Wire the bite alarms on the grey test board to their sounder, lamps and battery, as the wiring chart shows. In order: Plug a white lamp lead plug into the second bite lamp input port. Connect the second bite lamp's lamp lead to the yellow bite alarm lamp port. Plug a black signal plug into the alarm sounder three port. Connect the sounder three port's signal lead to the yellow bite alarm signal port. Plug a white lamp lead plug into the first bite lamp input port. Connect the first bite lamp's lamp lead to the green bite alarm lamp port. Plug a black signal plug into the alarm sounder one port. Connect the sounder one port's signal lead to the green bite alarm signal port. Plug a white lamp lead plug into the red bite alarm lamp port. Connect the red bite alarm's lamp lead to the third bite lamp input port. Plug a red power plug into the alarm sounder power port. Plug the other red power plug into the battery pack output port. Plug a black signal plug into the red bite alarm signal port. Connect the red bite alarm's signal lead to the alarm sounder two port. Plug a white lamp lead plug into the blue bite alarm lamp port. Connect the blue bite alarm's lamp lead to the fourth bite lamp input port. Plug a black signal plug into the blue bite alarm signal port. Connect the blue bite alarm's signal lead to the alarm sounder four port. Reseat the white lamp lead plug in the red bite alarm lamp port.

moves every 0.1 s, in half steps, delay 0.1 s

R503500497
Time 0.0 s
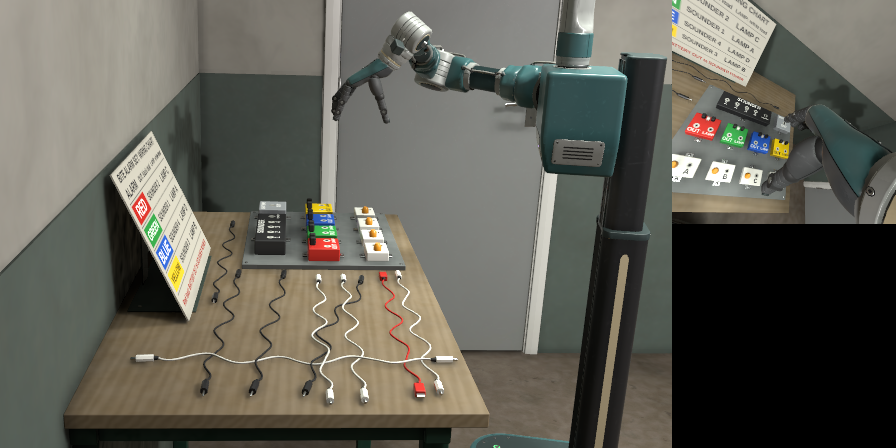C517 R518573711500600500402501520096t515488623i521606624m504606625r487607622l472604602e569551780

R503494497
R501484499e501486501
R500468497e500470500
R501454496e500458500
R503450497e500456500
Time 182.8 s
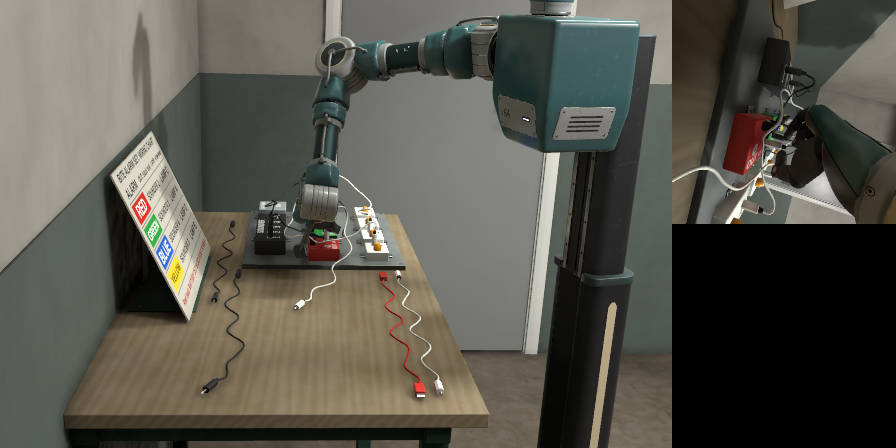C517 R500627680553551567423496564011t518529606i517566608m506544574r490540568l478539559e508537682

R503430500484500507500
R503438500483500508500
R503450500484500507500
R501472499490500504500
R501490499
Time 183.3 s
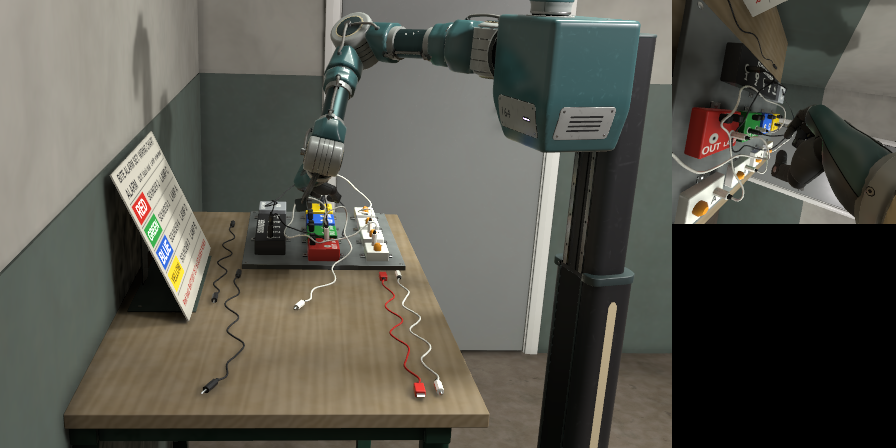C517 R500612679549563560423500564011t518529606i517566608m506544574r490540566l478539559e516527694

hold
hold
hold
R504500496
R501504490499498501500
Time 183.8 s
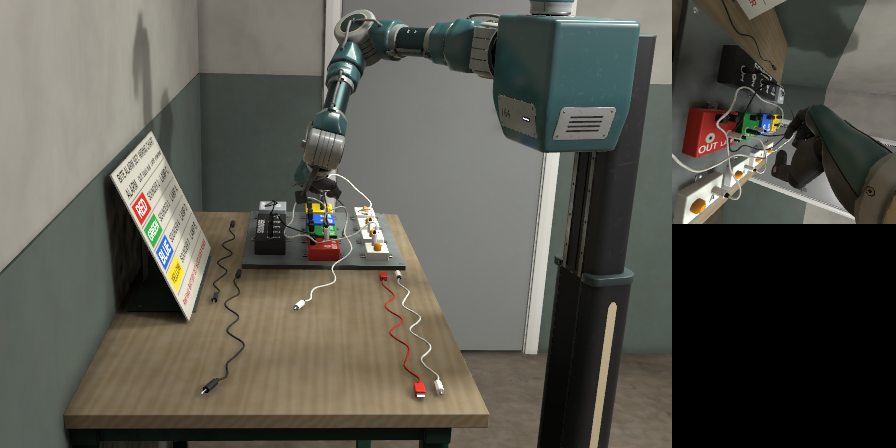C517 R500611679549564559423500564011t518529606i517566608m506544574r490540566l478539559e517527695

R499510482496496501500
R499516473492492500500
R499522465489490500500e497522494
R497526455486488503500e497528494
R499530448483486503500e499532496
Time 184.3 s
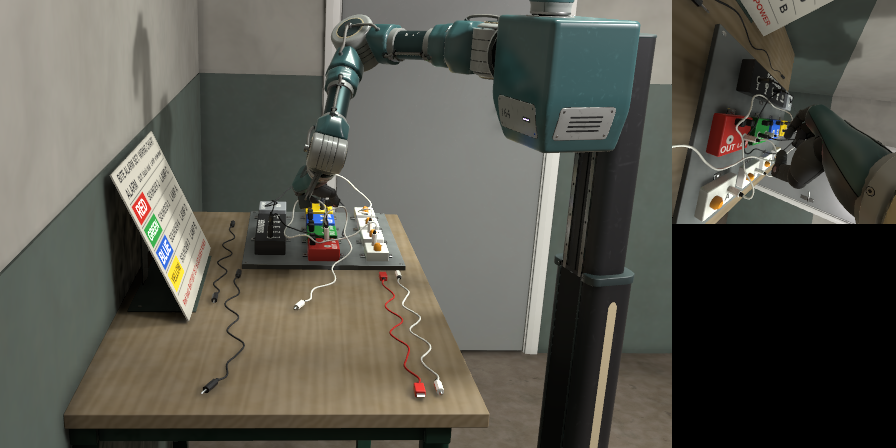C517 R499616672545569557419504558011t518529606i517566608m506544574r490540566l478539559e515529693

R500534438479484501500e499536493
R502538428476484501500e500542494
R505538419475482503500e501548493
R507538414472482503500e504550493
R510538408466484503500e510554493
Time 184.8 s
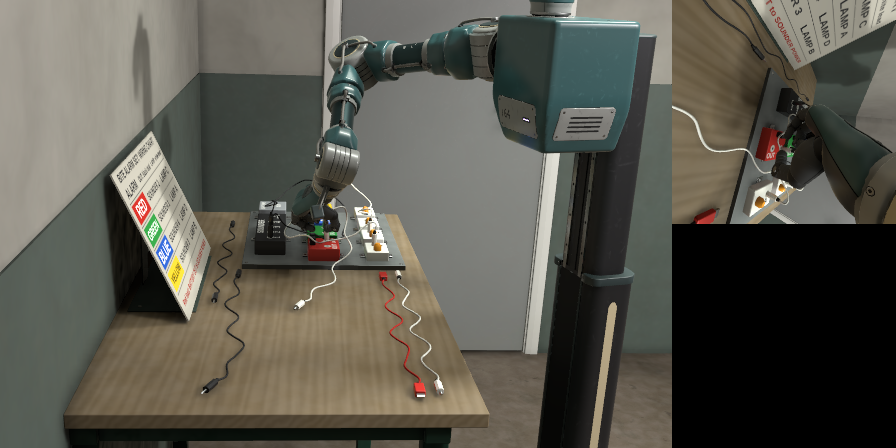C517 R498627653535580548411513543011t518529606i517566608m506544574r490540566l478539559e514540690

R513536402465484504500e514560494
R519532400463486506500e517562494
R520526398462488504500e524566496
R519518400459488504500e531566497
R517512404459490507500e537564500
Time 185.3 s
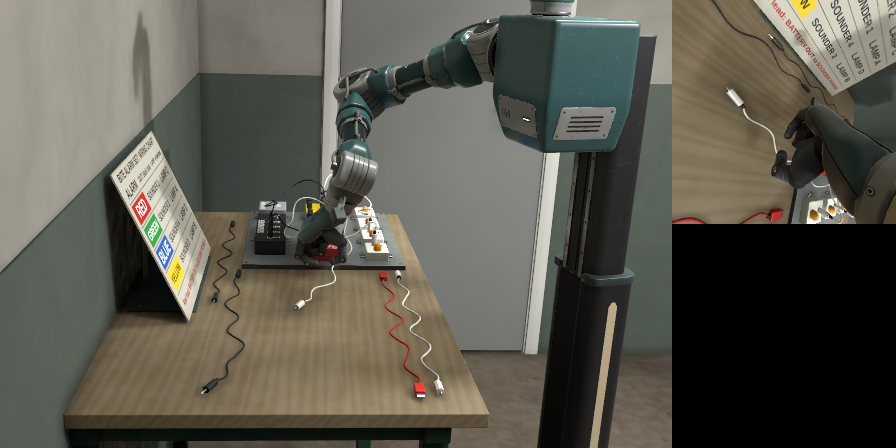C517 R501636625527593523406522525011t518529606i517566608m506544574r490540566l478539559e517557687

R516506411460494508500e541566499
R513500419462498507500e548564500
R509494429460502508500e554560503
R506490441463504511500e559558506
R500488455466508511500e564556507
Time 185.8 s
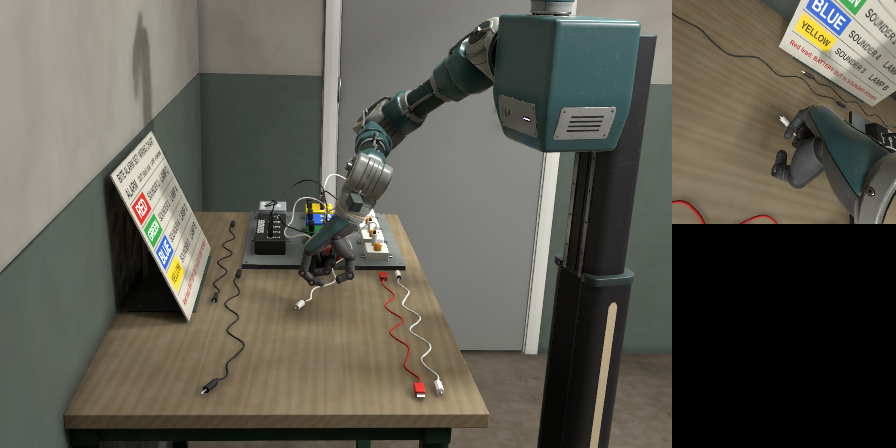C517 R503637602520597488403521514011t518529606i517566608m506544574r490540566l478539559e529575686

R494486469470510510500e566548507
R490486484475512511500e569542507
R487486496477514514500e571536509
R486488508480514514500e569530510
R486490517484514513500e569526510
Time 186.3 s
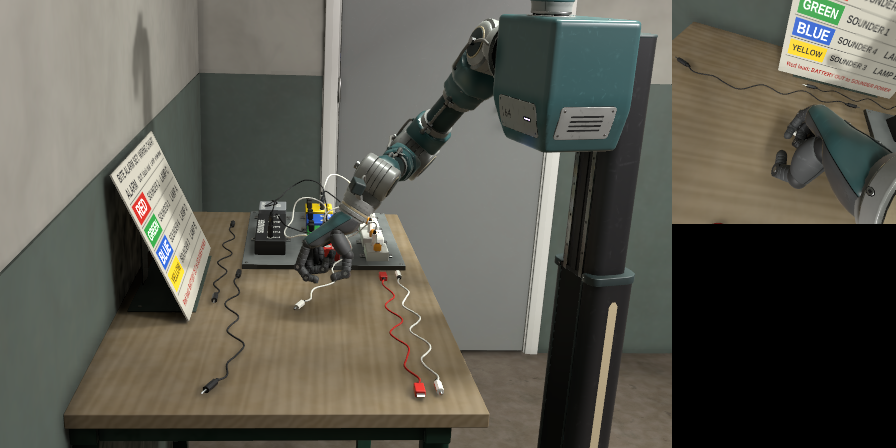C517 R500633596507593463403515519011t518529606i517566608m506544574r490540566l478539559e547588687

R486492525490516513500e566522507
R487494532493516513500e562516509
R489496537494514511500e558510510
R490498538496512510500e554508509
R493498535499512510500e547504507
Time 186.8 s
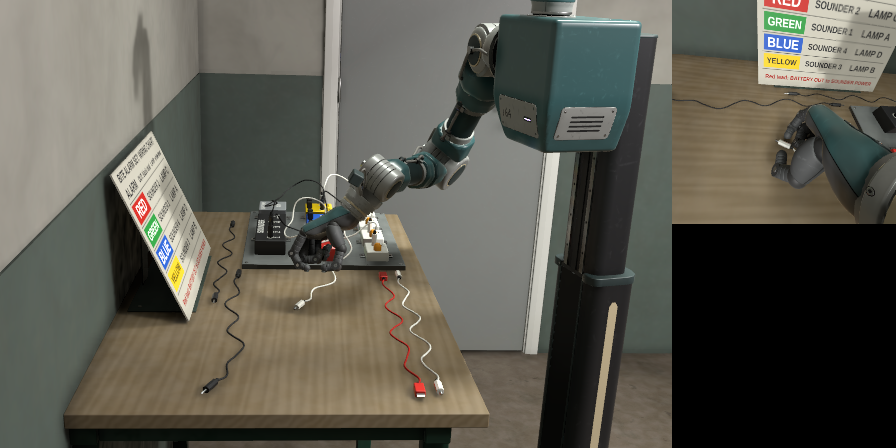C517 R495631604492589455405507531011t518529606i517566608m506544574r490540566l478539559e564593689

R496498533500510508500e540502506
R497498528501508507500e534500506
R497498523500506506500e527500504
R499498516500504503500e520500503
R500500508501504501500e510500501
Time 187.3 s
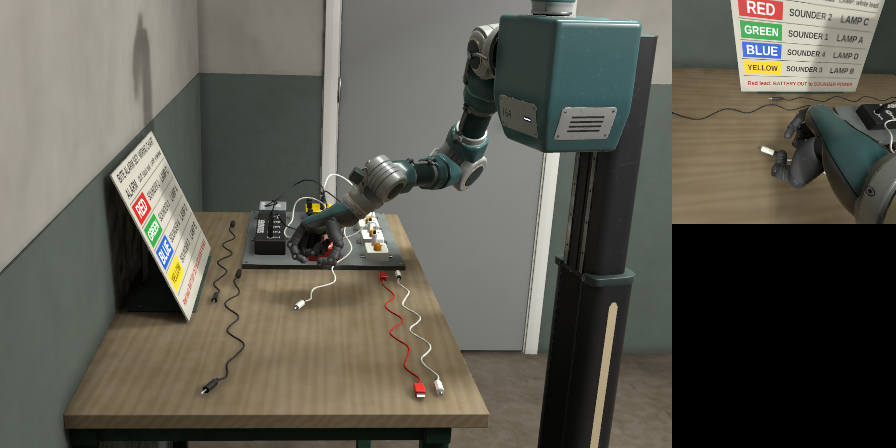C517 R493630613483588456408501538011t518529606i517566608m506544574r490540566l478539559e575594690

R501500501501502501500
hold
hold
hold
R504528499i500499499
R504552499t500503499i501497498m500500499r500500499
